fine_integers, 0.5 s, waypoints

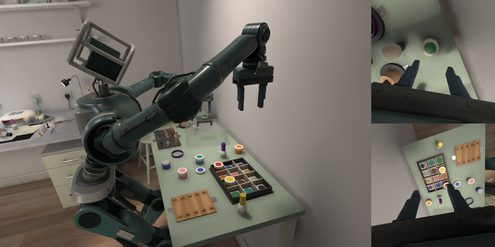R 500 -305 361, 0 1 -100, -100 6 0, 57. L 582 391 88, 0 -1 -100, 75 -66 1, 56. Base. Camera 151 -868 596, 20 89 -41, 96 -26 -7
49989,-30467,36146,-21532,22835,135,5683,58162,39058,8844,28573,12833,-123,5650,0,0,0

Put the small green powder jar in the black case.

49979,-30486,36137,-21527,22831,126,5683,58919,41902,7726,28613,12842,81,5650,1,-24,-1
